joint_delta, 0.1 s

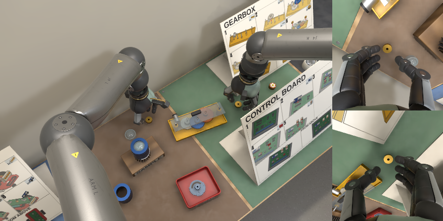R joints 90 22 -122 77 -58 7 -93, 588 -167 55, 0 1 -100, -50 -86 -1, 31, tips 0 -25 145, 23 24 146, 0 24 146, -23 24 146. L joints 80 20 -104 61 -70 0 95, 627 173 56, 1 -1 -100, -81 59 -1, 32, tips 0 25 145, 23 -24 147, 0 -24 147, -23 -24 147. Torso joints 813. Base. Camera 157 172 961, 45 -7 -89, -25 -97 -5

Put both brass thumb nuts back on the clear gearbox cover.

R497498500497502500500499t500499500i500500500m500500500r500500500 L498494498490499502497501t500500500i500500500m500500500r500500500 B500500500
